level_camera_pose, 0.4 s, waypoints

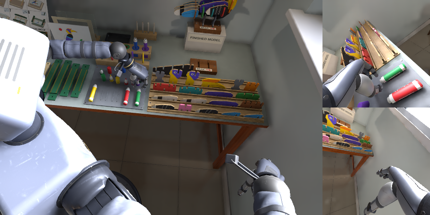R 325 655 184, 0 100 0, 69 0 72, 96, tips 15 -12 123, 21 106 124, 4 106 125, -13 107 122, -28 104 102. L -58 823 673, -9 100 1, -99 -9 7, 13, tips 15 -27 125, 15 -67 126, 7 -44 74, -10 -40 66, -22 -39 59. Base. Camera 1649, 5 83 55, 100 -6 0
R581664296500600500569500572096t500500500i500500500m500500500r500500500l500500500 L485706418491600501401491507013t500500500i500500500m500500500r500500500l500500500 B500500500

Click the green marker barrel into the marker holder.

L486709418491600501401491508012i499500500 B500500499
